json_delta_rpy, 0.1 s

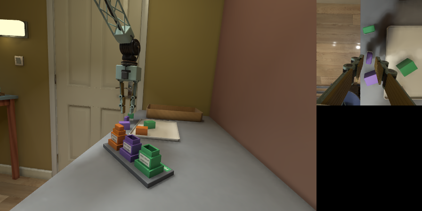R 894 330 88, -1 -1 -100, 57 -82 0, 35. Base. Camera 441 -385 252, 69 71 -15, 72 -69 8

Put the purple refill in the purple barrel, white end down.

{}
